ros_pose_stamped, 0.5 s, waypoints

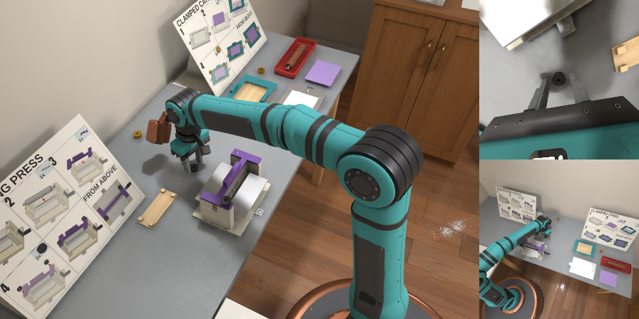R 691 -165 829, 0 0 -100, 25 97 0, 40. Camera 176 519 1795, 31 -59 -75, -89 -46 -1
pose: {position: {x: 0.6911, y: -0.1654, z: 0.8287}, orientation: {x: -0.125, y: -0.992, z: -0.001, w: 0.002}}
gripper: {position: 0.0399}

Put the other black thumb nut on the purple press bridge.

pose: {position: {x: 0.6907, y: -0.1654, z: 0.8159}, orientation: {x: -0.125, y: -0.992, z: -0.001, w: 0.001}}
